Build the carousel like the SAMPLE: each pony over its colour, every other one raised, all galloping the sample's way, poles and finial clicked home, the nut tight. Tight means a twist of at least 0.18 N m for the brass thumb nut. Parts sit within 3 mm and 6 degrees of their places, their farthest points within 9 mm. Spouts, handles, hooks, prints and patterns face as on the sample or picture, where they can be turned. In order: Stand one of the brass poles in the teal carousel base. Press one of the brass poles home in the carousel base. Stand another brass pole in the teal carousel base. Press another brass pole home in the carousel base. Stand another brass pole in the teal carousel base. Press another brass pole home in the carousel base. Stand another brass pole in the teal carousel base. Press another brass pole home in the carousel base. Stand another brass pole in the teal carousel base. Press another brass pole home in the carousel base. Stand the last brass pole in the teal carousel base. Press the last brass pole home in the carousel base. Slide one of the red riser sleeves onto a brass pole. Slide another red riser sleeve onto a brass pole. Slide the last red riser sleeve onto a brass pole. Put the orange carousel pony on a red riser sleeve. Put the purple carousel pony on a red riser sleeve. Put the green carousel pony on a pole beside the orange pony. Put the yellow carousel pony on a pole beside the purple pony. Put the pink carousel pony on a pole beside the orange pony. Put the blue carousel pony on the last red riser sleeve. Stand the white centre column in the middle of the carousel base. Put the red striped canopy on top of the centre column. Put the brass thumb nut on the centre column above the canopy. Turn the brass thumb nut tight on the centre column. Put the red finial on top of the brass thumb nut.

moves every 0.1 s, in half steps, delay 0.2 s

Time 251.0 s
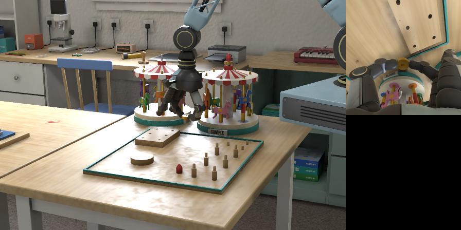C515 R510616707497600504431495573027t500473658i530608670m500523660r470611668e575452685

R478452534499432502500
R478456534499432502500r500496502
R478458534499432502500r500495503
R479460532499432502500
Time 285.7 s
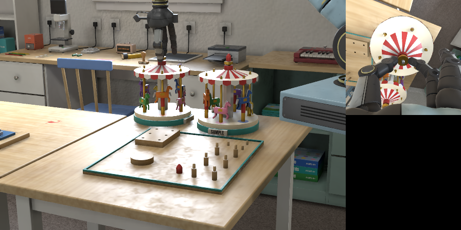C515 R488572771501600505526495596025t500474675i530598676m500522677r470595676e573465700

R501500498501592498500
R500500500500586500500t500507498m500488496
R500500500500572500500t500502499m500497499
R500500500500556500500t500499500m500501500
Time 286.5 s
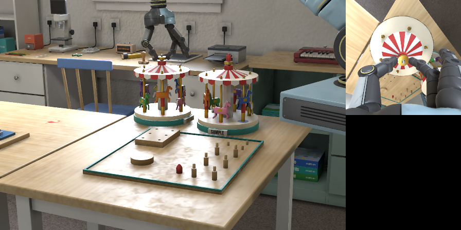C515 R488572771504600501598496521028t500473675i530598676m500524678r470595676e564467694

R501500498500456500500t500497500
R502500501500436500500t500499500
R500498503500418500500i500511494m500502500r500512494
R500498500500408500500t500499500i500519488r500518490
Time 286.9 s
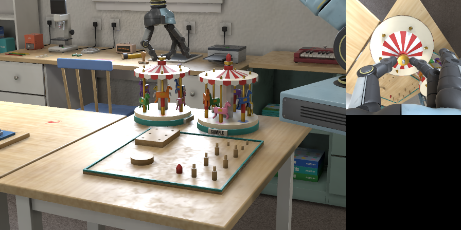C515 R488573770504600502595496532032t500471675i530598676m500526678r470595676e565467694

R501498498500404500500i500518488m500502500r500519489e531492522
R501500498499404502500i500514489r500515490
R502500501499404502500i500510492r500511491
R500500500499406502500i500507494r500507494
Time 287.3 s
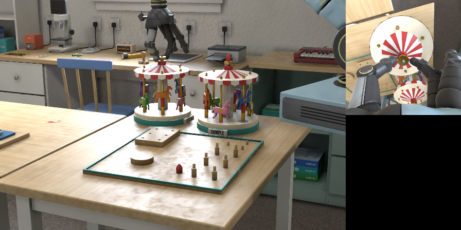C515 R488572770503600504558495581035t500470675i530613666m500528678r470611668e569465697

R498500499499406502500r500505496
R500500500499406502500i500501499
R502500501500404500500i500504497r500505496
R500498500500406500500r500503497e532510531
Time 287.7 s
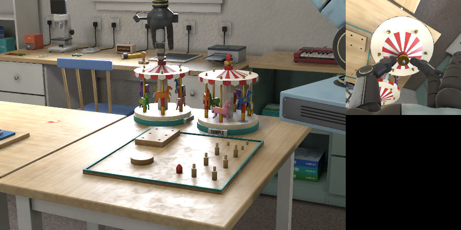C515 R488572770499600505494495600036t500470675i530622659m500528678r470619662e576465702

R500500500499406502500i500502498
R502500501499406502500r500502498
R502500501499404502500r500504496
R498500499500404500500r500504496
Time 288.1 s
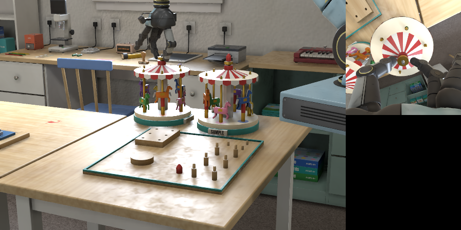C515 R488572770497600504433495574036t500469675i530625657m500528678r470622659e582466708

R500500500500406500500
R500500500500406500500r500504496e522524534
R500500500499406502500
R502502501498406499500
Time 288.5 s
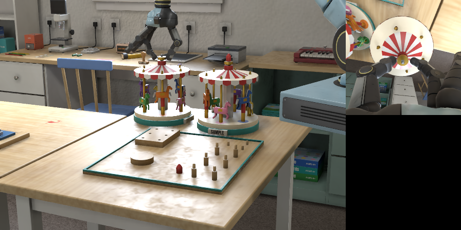C515 R488572770495600501401495516036t500469675i530624657m500528678r470622659e587470713

R500500500498406499500
R498498499500406500500
R500500500499406502500
R502500501499404502500e511530525
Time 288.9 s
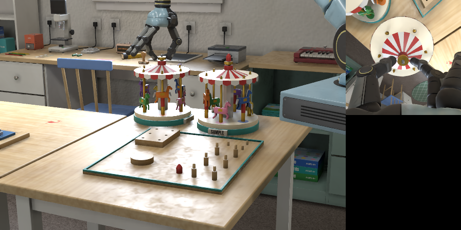C515 R488572770496600498413496451036t500469675i530624657m500528678r470622660e590475720

R500500500500404500500
R500500500500406500500
R498500499500406500500e505530521
R500500500500406500500
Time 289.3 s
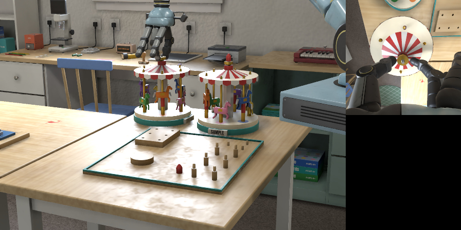C515 R488572770498600496464495407036t500469675i530624657m500528678r470622660e592481725

R500502500500408500500
R500500500500408500500
R501500498500410500500
R500500500500422500500
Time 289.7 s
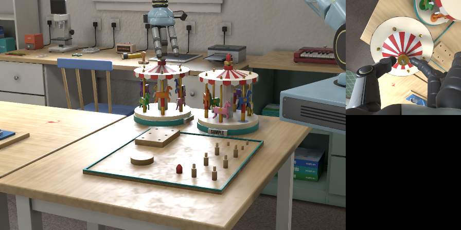C515 R488572771502600496529496404036t500469675i530624657m500528678r470622660e593486728

R500498500500438500500m500499500r500503497e505518511
R500500500500458500500t500503500m500496500
R500502500500474500500t500504500
R501500498500486500500m500496500
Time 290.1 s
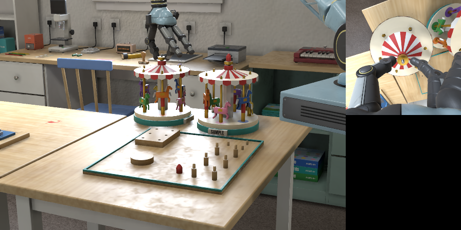C515 R488572770504600498575496434036t500469675i530624657m500528678r470622660e593489730

R500498497t500504500m500496500
Rt500499500m500496500
Rm500496500
Rt500502500m500496499r500503497
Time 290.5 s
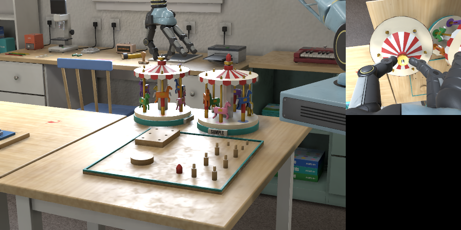C515 R488573770504600498583495445028t500472675i530624657m500524678r470621660e593490731

R500500500500508500500t500508498i500494505m500490496r500500499
R500500500500518500500t500512497i500493506m500484494r500496503
R498500499500536500500i500493506m500484494r500494505
R500500500500556500500t500511497i500492506m500483494r500494504
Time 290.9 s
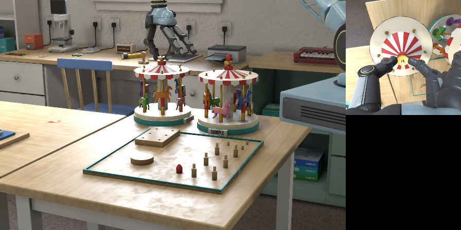C515 R488573770504600498581495442025t500473675i530622659m500522678r470618662e593490731

R500500500500574500500i500492506r500496503
R500498500500586500500i500492506r500496502e497484490
R500498500500592500500i500492505r500495503
R499500502500594500500i500492505
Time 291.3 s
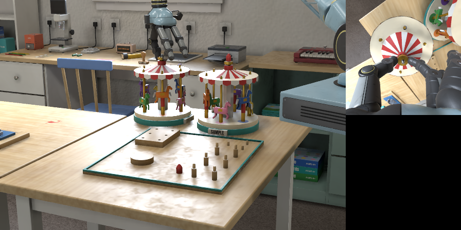C515 R488573770503600496550495414024t500474675i530613667m500521678r470611668e593488729

R500498500500594500500i500494504r500494504
R500500500500594500500i500493504r500494503e498478486
R500500500500594500500
R500500500500592500500i500498501
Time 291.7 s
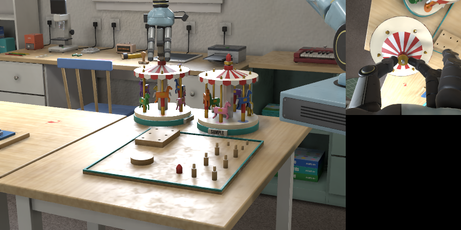C515 R488573770499600495486495401024t500474676i530605672m500521678r470605672e592483726

R500500500500592500500i500498501r500496502
R500500500500594500500
R500500500500594500500r500495502e491474479
R500500500501592498500
